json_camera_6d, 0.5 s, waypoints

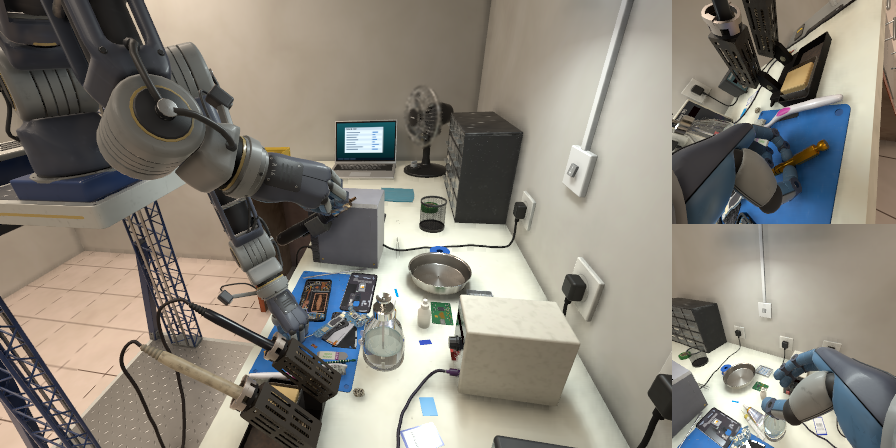R -25 -35 445, 17 29 94, 98 4 -19, 24, tips 13 21 104, 20 58 105, 5 58 105, -9 34 55. L -90 252 664, 7 89 45, -72 -27 64, 1, tips 14 -27 90, 19 -43 91, 5 -38 53, -9 -36 47. Camera 516, -6 -89 -45
{"right": {"position": [-0.025, -0.035, 0.445], "rotation": [0.097, -0.957, 0.274, 0.980, 0.043, -0.194], "gripper": 0.024, "thumb": [0.013, 0.021, 0.104], "index": [0.020, 0.058, 0.105], "middle": [0.005, 0.058, 0.105], "ring": [-0.009, 0.034, 0.055]}, "left": {"position": [-0.090, 0.252, 0.664], "rotation": [-0.691, 0.364, -0.625, -0.720, -0.268, 0.640], "gripper": 0.001, "thumb": [0.014, -0.027, 0.090], "index": [0.019, -0.043, 0.091], "middle": [0.005, -0.038, 0.053], "ring": [-0.009, -0.036, 0.047]}}

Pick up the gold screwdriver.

{"right": {"position": [-0.025, -0.035, 0.445], "rotation": [0.097, -0.957, 0.274, 0.980, 0.044, -0.194], "gripper": 0.024, "thumb": [0.013, 0.021, 0.104], "index": [0.020, 0.058, 0.105], "middle": [0.005, 0.058, 0.105], "ring": [-0.009, 0.034, 0.055]}, "left": {"position": [-0.089, 0.253, 0.665], "rotation": [-0.690, 0.366, -0.625, -0.721, -0.269, 0.638], "gripper": 0.000, "thumb": [0.017, -0.035, 0.087], "index": [0.017, -0.037, 0.087], "middle": [0.005, -0.037, 0.053], "ring": [-0.009, -0.035, 0.048]}}
